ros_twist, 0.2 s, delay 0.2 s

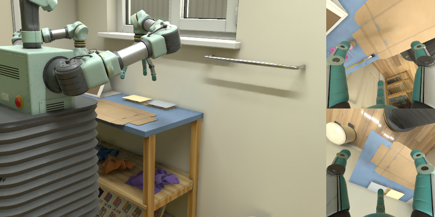R 485 -85 228, 0 0 -100, 0 100 0, 142, tips 0 -82 147, 71 41 147, -71 41 147. L 510 398 169, 0 0 -100, 0 -100 0, 142, tips 0 82 147, 71 -41 147, -71 -41 147. Base. Camera -593 -1152 483, 73 63 -26, 66 -75 2

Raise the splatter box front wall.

right_twist: {linear: {x: 0.025, y: 0.004, z: -0.025}, angular: {x: -0.03, y: -0.05, z: 0.09}}
right_gripper: {position: 0.135}
right_thumb: {thumb_x: 0.000, thumb_y: 0.045, thumb_z: 0.000}
right_index: {index_x: -0.037, index_y: -0.022, index_z: 0.000}
right_middle: {middle_x: 0.037, middle_y: -0.022, middle_z: 0.000}
left_twist: {linear: {x: 0.022, y: 0.004, z: -0.021}, angular: {x: -0.09, y: -0.02, z: 0.26}}
left_gripper: {position: 0.135}
left_thumb: {thumb_x: 0.000, thumb_y: -0.045, thumb_z: 0.000}
left_index: {index_x: -0.040, index_y: 0.022, index_z: 0.000}
left_middle: {middle_x: 0.040, middle_y: 0.022, middle_z: 0.000}
cmd_vel: {linear: {x: 0.000, y: 0.000}, angular: {z: 0.00}}
